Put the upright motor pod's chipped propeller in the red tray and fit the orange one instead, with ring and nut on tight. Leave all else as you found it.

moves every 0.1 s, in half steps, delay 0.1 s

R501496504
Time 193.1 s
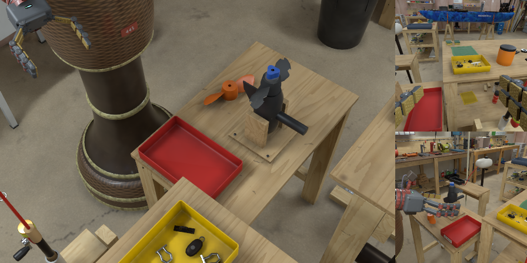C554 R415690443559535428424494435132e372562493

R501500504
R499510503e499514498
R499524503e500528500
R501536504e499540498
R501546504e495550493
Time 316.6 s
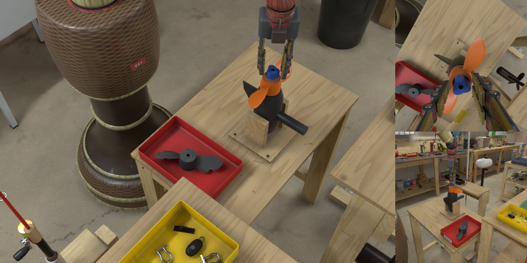C554 R541717459500600500600500503043e468588507

R497496499500438500500
R498496501500476500500
hold
R496496501500500500460
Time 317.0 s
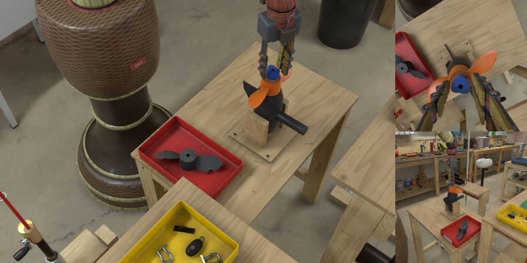C554 R541717459500600500592500540043e468589507

R496496499500500500460
R496496499500500500460
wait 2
R498496501499500498462
Re514500491
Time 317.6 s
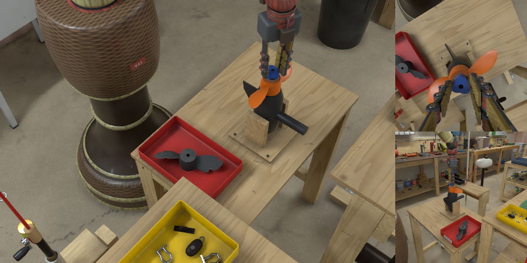C554 R541717459500600500592500540031e468589507

hold
hold
hold
hold
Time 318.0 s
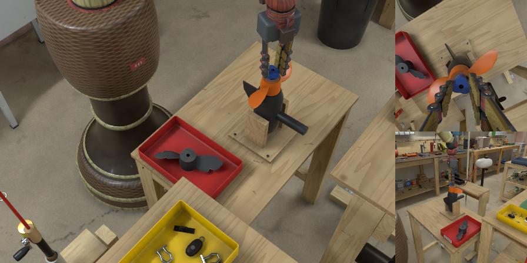C554 R541717459500600500592500540031e468588507

hold
R498496501500544500500
R498498501500586500500
R498498501500604500500
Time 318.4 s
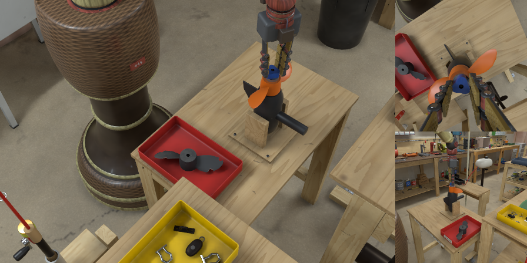C554 R541717459500600500596500529030e468588507

R498498501500606500500
R498498501500606500500
R498498501502606499500
R498498501502606499500
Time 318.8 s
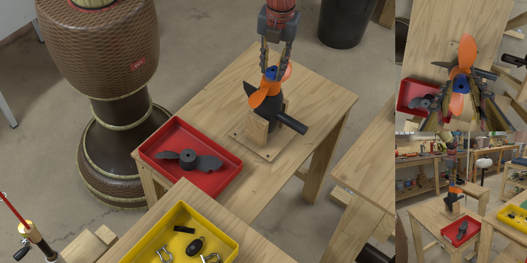C554 R541717459500600500589500455030e468588507

R498498501502606499500
R498498501500606500500
R498498501502608499500
R498498501502608499500
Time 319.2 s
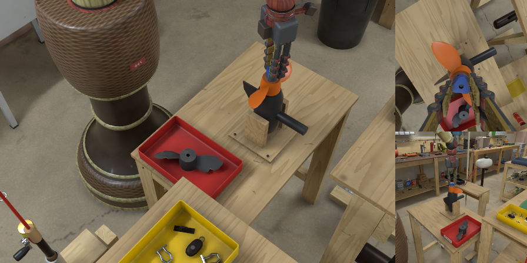C554 R541717459500600500533500406030e468588507

R500498500500602500500
R498498501500566500500
hold
hold
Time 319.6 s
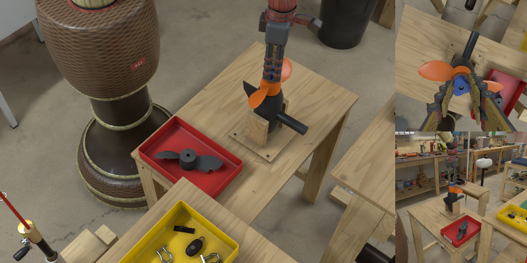C554 R542717459500600500470500405032e469588507

R494496502
R494496502500504500515
hold
hold
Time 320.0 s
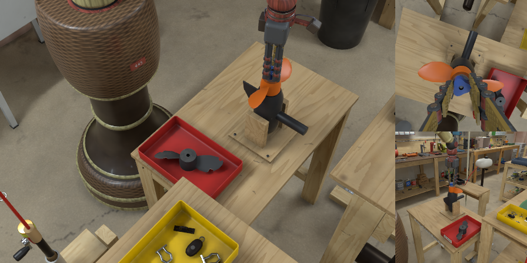C554 R542717459500600500468500405031e468588507

hold
hold
hold
R497494499
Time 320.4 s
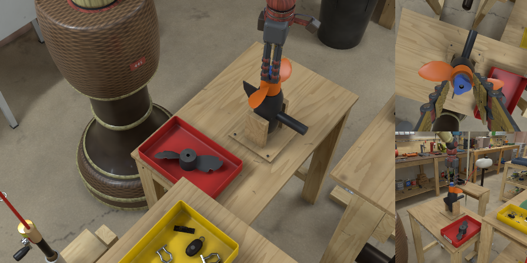C554 R541717459500600500467500406046e468588507

R497476499
R496454501
R489432506501496496500
R481422511502492489512
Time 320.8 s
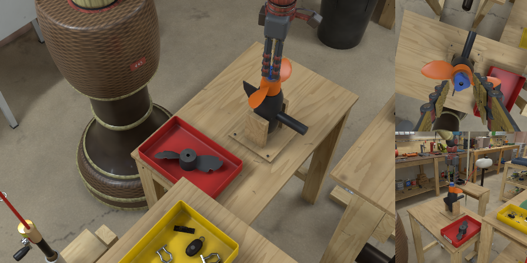C554 R541712459500600500467500406046e467586508

R467426520502488480500
R457440528502484476521
R454450531501480474500
R453456529501480472530
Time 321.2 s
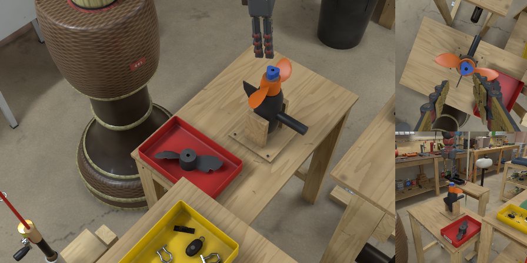C554 R534698464515599502477505403046e453576515

R453460529501480472500e429468533
R455458529500480470533e430472535
R455458529498480471500e431478539
R453460529497482473521e437486539
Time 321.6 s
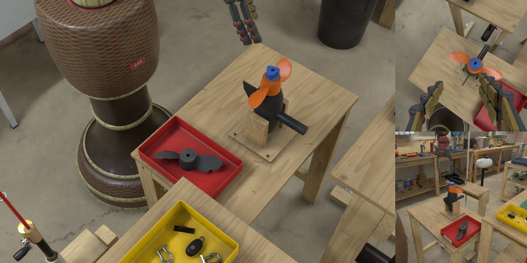C554 R525689470536593505493508401073e436569524

R462466524498486477500e452488532
R472474518498490484500
R486486509499494492500
hold
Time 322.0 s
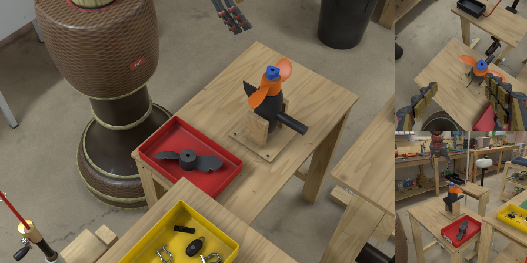C554 R519683475549587507503506400090e424566532

hold
R496498499
hold
R494496502
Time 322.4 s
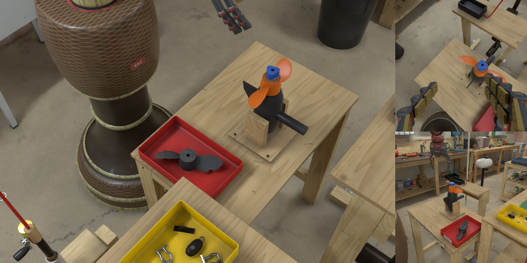C554 R519684475549587507504506400090e423566533

hold
hold
hold
hold
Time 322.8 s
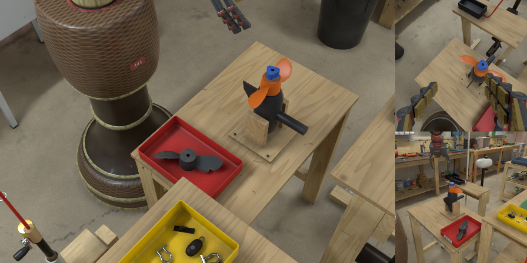C554 R518684475549587507504506400090e423566533

hold
hold
hold
hold
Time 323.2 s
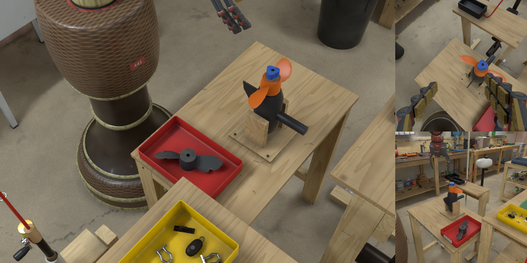C554 R518684475549587507504506400090e423566533

hold
hold
hold
hold
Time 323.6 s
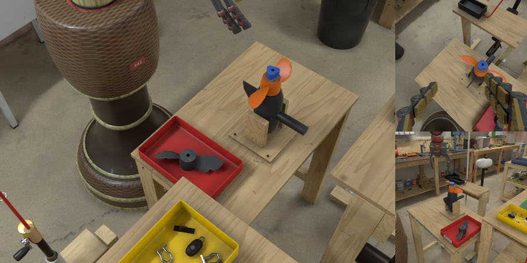C554 R518684475549587507504506400090e423566533

done
